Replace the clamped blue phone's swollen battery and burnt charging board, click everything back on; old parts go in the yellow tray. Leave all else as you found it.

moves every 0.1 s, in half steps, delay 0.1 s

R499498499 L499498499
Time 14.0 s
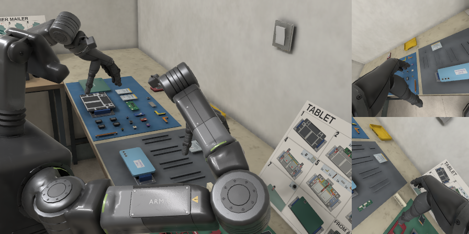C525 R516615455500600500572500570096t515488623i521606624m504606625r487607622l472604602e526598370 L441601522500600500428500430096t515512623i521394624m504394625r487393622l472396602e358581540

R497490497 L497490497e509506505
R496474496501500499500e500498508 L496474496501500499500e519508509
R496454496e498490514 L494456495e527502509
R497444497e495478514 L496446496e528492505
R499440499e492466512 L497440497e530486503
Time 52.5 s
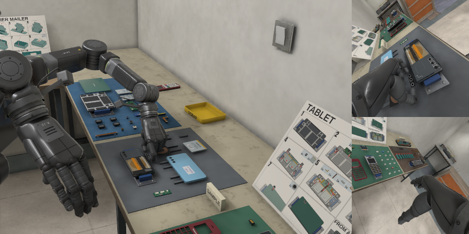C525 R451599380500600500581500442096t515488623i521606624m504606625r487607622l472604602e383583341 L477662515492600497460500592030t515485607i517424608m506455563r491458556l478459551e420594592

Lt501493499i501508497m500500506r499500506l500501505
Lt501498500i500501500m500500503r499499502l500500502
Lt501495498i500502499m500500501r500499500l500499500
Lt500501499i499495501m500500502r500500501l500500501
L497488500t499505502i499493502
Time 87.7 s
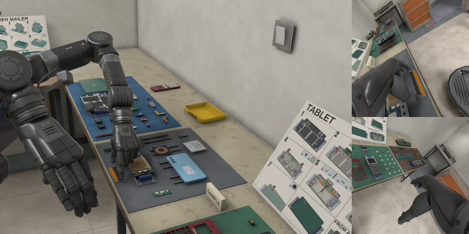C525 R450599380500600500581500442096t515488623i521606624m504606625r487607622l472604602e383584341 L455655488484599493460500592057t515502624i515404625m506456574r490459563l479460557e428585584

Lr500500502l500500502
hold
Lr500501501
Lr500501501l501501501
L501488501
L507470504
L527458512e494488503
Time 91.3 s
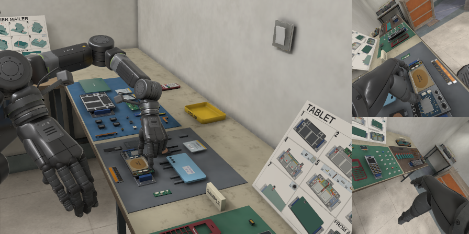C525 R450599380500600500581500442096t515488623i521606624m504606625r487607622l472604602e383583341 L476653497484599493460500592053t515500624i515407625m506456574r490460566l479461560e430588583

Lt500496500i499500500
Li500501500
Lt499492500i500508500m500500499r500500499l500500499
Lt500485500i501515500m500500497r500500497l500500497
Lt500481500i501520500
Lm500500497r500500497l501500497
Lm500500497r500500497l501499497
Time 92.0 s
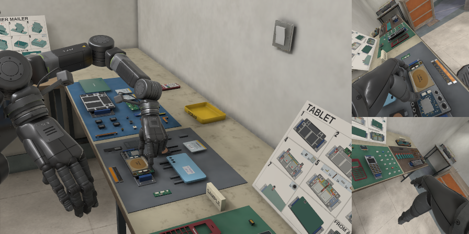C525 R450599380500600500581500442096t515488623i521606624m504606625r487607622l472604602e383583341 L476653497484599493460500592047t515495624i515410625m506456571r490460564l479461558e430588583

L499498501m500500497
L499496501m500500497r500500497l500500498
L497492500m500500497r500500497l500500498
L497490500
L499488501m500500497r500499498l500499498
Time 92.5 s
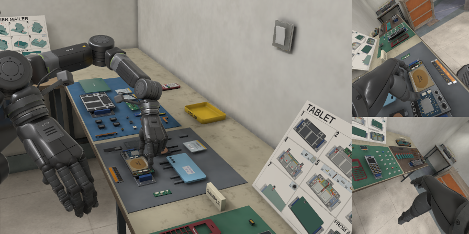C525 R451599380500600500581500442096t515488623i521606624m504606625r487607622l472604602e383583341 L476652497484599494460500592047t515495625i515410625m506456567r490460559l479461554e430588583

L499484501
L499486501
L497484500m500499498r499499499l500499499
L499484501
L499486501
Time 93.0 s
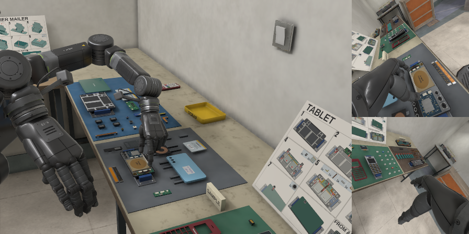C525 R450598380500600500581500442096t515488623i521606624m504606625r487607622l472604602e383583341 L476649497484599493460500592047t515495625i515410626m507456564r490459557l479459552e429587583

L499490501r500499499l500499499
hold
hold
hold
L483496492
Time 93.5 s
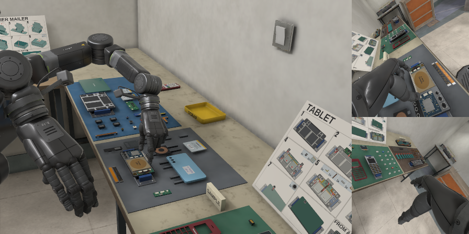C525 R451599380500600500581500442096t515488623i521606624m504606625r487607622l472604602e383583341 L476648497484599493460500592047t515495625i515410626m507455563r490458556l478458551e429586583

L464496486
L443496477e492484506
L430502473e492484506
L430518473e496488502
L440536477
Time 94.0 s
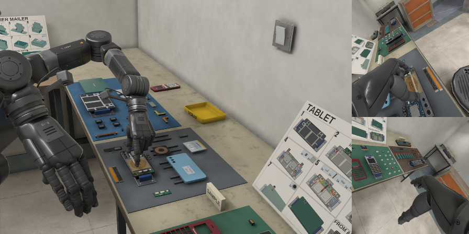C525 R450599380500600500581500442096t515488623i521606624m504606625r487607622l472604602e383584341 L465648492485599493460500592047t515495625i515410626m507455563r490458556l478458551e428584584

L463544484
L481544494
L494528500
L497514500
hold
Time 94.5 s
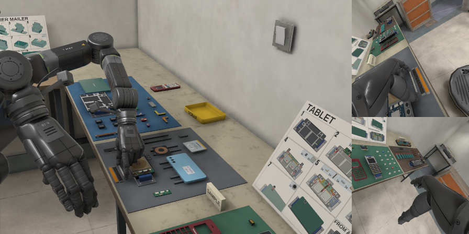C525 R451599380500600500581500442096t515488623i521606624m504606625r487607622l472604602e383583341 L458657489484599493460500592047t515495625i515410626m507455563r490458556l478458551e429586584

hold
L499498501
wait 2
Lt501485500i501517500m500500501l500500501
L499496501t501493500i501508500m500501505r500502502l501501504
L499494501t500503500i500498500m500502508r500502505l501502506
L499492501t500507500i500494500m500500506r500502509l501502507
L499490501t500508500i500493500m500500506
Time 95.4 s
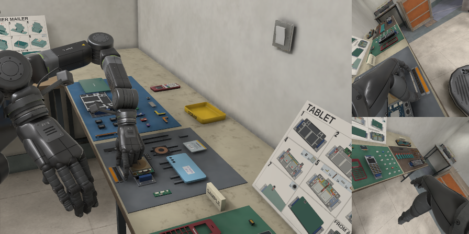C525 R450599380500600500581500442096t515488623i521606624m504606625r487607622l472604602e383583341 L458657489484599493460500592047t515496625i515410626m507457567r490459558l479459554e429586584

L497486500t500505500m500500505l500501503
L497482500i500499500
L499482501t500499500r500500501
L499486501
hold
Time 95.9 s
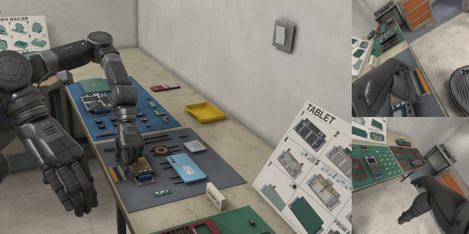C525 R450599380500600500581500442096t515488623i521606624m504606625r487607622l472604602e383583341 L458654489484599493460500592057t515503625i515404626m506457574r490460566l478461559e428585584

hold
hold
L506480503t500497500i500505500
L514462508t500491500i500510500
L536454517t500490500i500510500
L553462522i500503500e500494500
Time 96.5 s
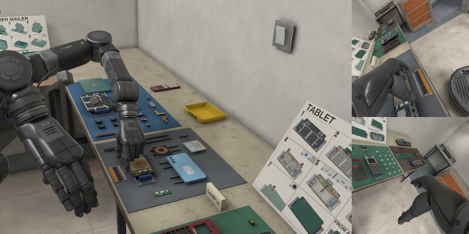C525 R451599380500600500581500442096t515488623i521606624m504606625r487607622l472604602e383583341 L460650490484599493460500592050t515499625i515409626m506457574r490460566l478461559e427584584

L553474522t500498500i500503500e504498496
L542486517t500498500e505500494
L523490511i500504500m500500499
Lt500501500i500501500m500499500
Lt500500499i500502500
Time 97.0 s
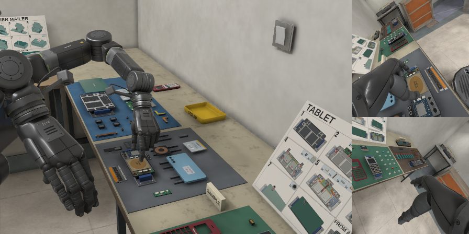C525 R451598380500600500581500442096t515488623i521606624m504606625r487607622l472604602e383583341 L471645494484598493460500592040t515491625i515416626m506457574r490460566l478461559e428583584

Lt500491499i500510499m500500498r500499498l500500499
Lt500501500i500500499m499500500r500499500l501500500
Lt500501500i500496500
L499498501m500500501r500500501l500500501
hold
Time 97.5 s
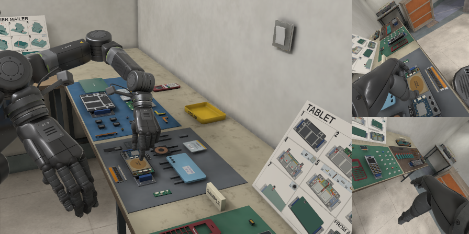C525 R451599380500600500581500442096t515488623i521606624m504606625r487607622l472604602e383583341 L471645494484599493460500592037t515490625i515418625m506456574r490459566l479461559e428583584

hold
hold
L499518501
L499536501499500501500
L497538503
L499526501
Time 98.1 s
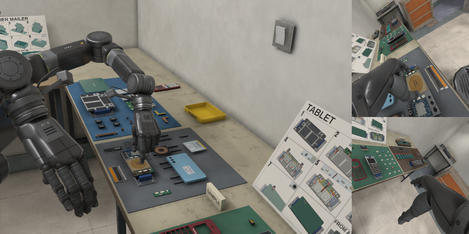C525 R450599380500600500581500442096t515488623i521606624m504606625r487607622l472604602e383583341 L471648494484598493460500592039t515491624i515416626m506456574r490460566l478461560e428585584

L497516500
L497510500
L497506500
hold
hold
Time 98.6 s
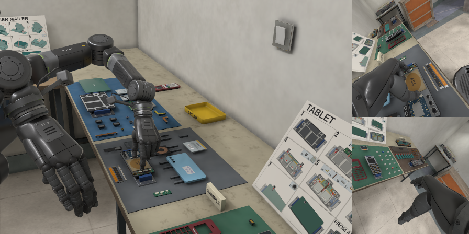C525 R450598380500600500581500442096t515488623i521606624m504606625r487607622l472604602e383583341 L471653494484598493460500592040t515491624i515416626m506456574r490460566l478461560e429587584

Lt500493500i500505500
Li500511500
Lt500494500
Lt500495500i500505500
L497504503t500499500i500502500
Lt500488499i501512498m500500499r500500499l501500499
Lt501477496i502524495m500500497r500500497l501500497
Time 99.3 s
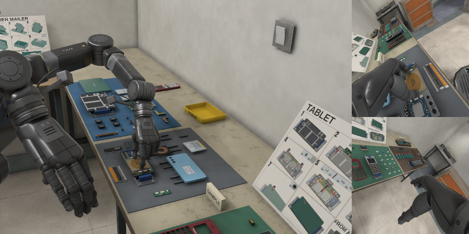C525 R450599380500600500581500442096t515488623i521606624m504606625r487607622l472604602e383583341 L471653494484598492460500592033t515487624i515420626m506456574r490460566l478461560e429587584

Lt502469493i503531492
Lm500500497r500500497l501500497
L497500503i504531492m500500497r500500497l501500497
L499498504m500500497
L497496503m500500497r500500497l500500498
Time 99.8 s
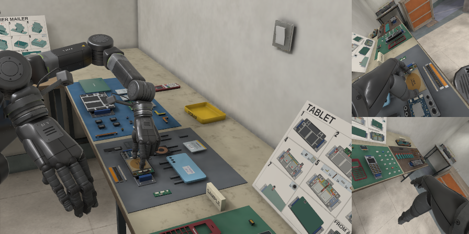C525 R450599380500600500581500442096t515488623i521606624m504606625r487607622l472604602e383583341 L471653494484598493460500592033t515486625i515420626m506456569r490460561l479461555e429587584

L497492503m500500497r500500497l500500498
L496490502
L496486502m500500497r500499498l500499498
L497490500
L500488500
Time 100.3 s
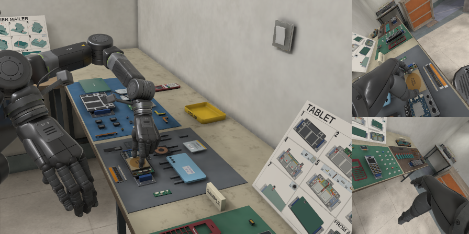C525 R450598380500600500581500442096t515488623i521606624m504606625r487607622l472604602e383583341 L470651495484598493460500592033t515486625i516420626m506456565r491459558l479460552e429587584

L500488500m500499498r499499499l500499499
L499486501
L499482501
L499484501r500499499l500499499e499486499
L497490500e499492501
